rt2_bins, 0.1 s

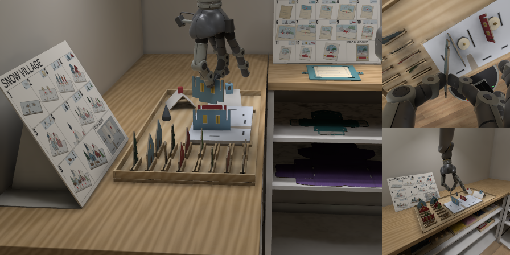R 578 42 172, -3 -4 -100, -58 -82 5, 0, tips 0 -10 175, 30 95 176, 0 9 177, -30 99 175. Base. Camera 525 1552 531, 7 -95 -31, -100 -7 -2

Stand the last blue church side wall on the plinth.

0 126 114 126 127 128 142 255 128 128 128 128 128 128 128 128 128 128 128 128 128 128 128
